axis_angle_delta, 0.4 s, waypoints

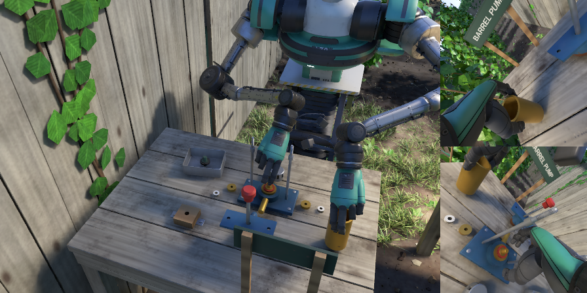R 483 -58 93, 0 -20 -98, 100 1 0, 56, tips 14 12 124, 24 82 125, 6 83 125, -10 41 66, -21 40 59. L 608 156 107, -1 19 -98, -100 0 1, 49, tips 15 -13 124, 24 -78 126, 7 -77 125, -11 -43 56, -22 -41 51. Base. Camera 1278 115 833, -72 -30 -62, -36 93 -3

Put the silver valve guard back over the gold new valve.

right position: -7.6 0.0 -0.8; rotation: 0.07 0.98 0.20 0.2; gripper: 5.7; thumb: 0.0 -0.1 0.0; index: 0.0 0.1 0.0; middle: 0.0 0.1 0.0; ring: 0.0 0.0 0.0; little: 0.0 -0.1 0.1
left position: -0.1 -0.1 0.3; rotation: 0.35 -0.92 -0.16 0.1; gripper: 3.4; thumb: 0.2 -3.6 -1.0; index: -0.2 1.8 -0.3; middle: -0.1 1.8 -0.6; ring: 0.0 0.0 0.0; little: 0.1 0.0 0.0
base: 0.0 0.0 0.0
